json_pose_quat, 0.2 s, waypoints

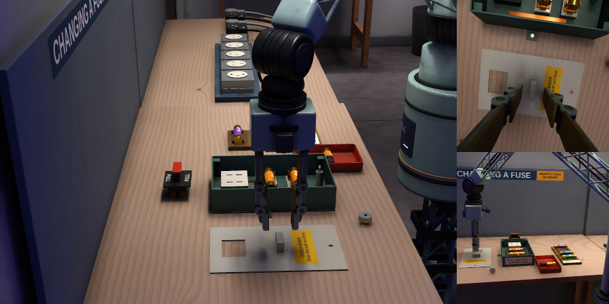R 591 692 78, 0 0 -100, -100 0 0, 46. Camera 703 1812 756, -1 -90 -43, -100 2 -2
{"arm": {"position": [0.591, 0.692, 0.078], "rotation": [0.001, 0.707, -0.708, -0.001], "gripper": 0.046}}

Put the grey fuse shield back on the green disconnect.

{"arm": {"position": [0.591, 0.692, 0.075], "rotation": [-0.001, 0.707, -0.708, -0.001]}}
